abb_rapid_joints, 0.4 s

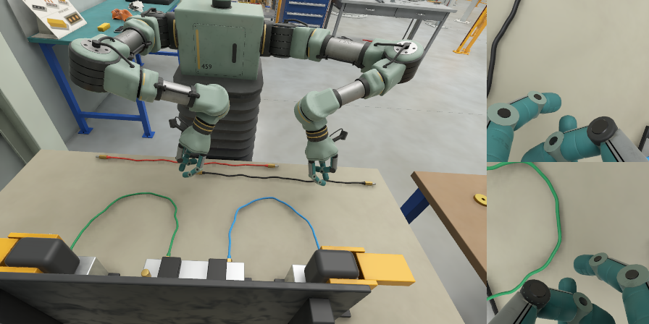R joints 95 9 -111 118 -144 121 125, 421 -87 946, 27 -41 -87, -47 73 -49, 24, tips 0 29 103, 13 7 146, -14 8 146. L joints 103 58 -124 131 -156 106 101, 424 368 946, 27 39 -88, 49 73 48, 24, tips 0 -28 102, 14 -8 147, -13 -8 146. Torso joints 407. Base. Camera 932 69 1484, -72 4 -69, -1 100 7
T_ROB_R: MoveAbsJ [95.1,9.3,-111.1,117.5,-144.4,121.3,124.6], vmax, fine, tool0;
T_ROB_R: g_MoveTo 23.8;
T_ROB_R: Set_thumb [0.0,28.7,102.6];
T_ROB_R: Set_index [13.4,7.4,146.2];
T_ROB_R: Set_middle [-13.8,7.5,146.3];
T_ROB_L: MoveAbsJ [102.9,57.7,-123.8,131.5,-155.7,106.0,100.9], vmax, fine, tool0;
T_ROB_L: g_MoveTo 23.6;
T_ROB_L: Set_thumb [0.0,-28.1,102.1];
T_ROB_L: Set_index [13.6,-8.1,146.9];
T_ROB_L: Set_middle [-13.4,-7.7,146.3];
Set_torso [407.0];
Set_base [0.0,0.0,0.0];

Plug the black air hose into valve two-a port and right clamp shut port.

T_ROB_R: MoveAbsJ [89.0,-0.3,-107.4,111.1,-142.1,129.9,138.3], vmax, fine, tool0;
T_ROB_R: g_MoveTo 23.5;
T_ROB_R: Set_index [13.3,7.4,146.2];
T_ROB_R: Set_middle [-13.8,7.1,145.6];
T_ROB_L: MoveAbsJ [105.1,72.9,-129.4,129.7,-159.4,106.1,99.8], vmax, fine, tool0;
T_ROB_L: g_MoveTo 23.4;
T_ROB_L: Set_thumb [0.0,-28.0,101.3];
T_ROB_L: Set_index [13.5,-8.1,146.9];
T_ROB_L: Set_middle [-13.2,-7.7,146.3];
Set_torso [407.9];
Set_base [0.2,0.0,0.0];
